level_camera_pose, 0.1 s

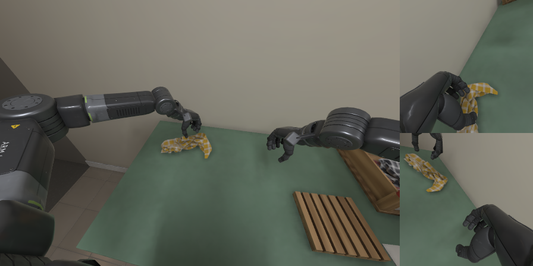R 269 398 337, 0 100 0, -23 0 97, 41, tips 15 19 125, 21 75 125, 4 75 126, -13 76 121, -28 77 109. L -38 441 492, 0 100 0, -71 0 -70, 43, tips 14 -18 124, 21 -76 125, 4 -76 125, -13 -76 122, -28 -78 109. Base. Head 12 42. Camera 632, 0 67 74, 100 0 0
R567600334500600500477500597041t500500500i500500500m500500500r500500500l500500500 L491610373500600500429500430043t500500500i500500500m500500500r500500500l500500500 B500500500 E500500

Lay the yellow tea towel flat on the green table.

Ri500499500 L497615373500600500419500441043l500499500
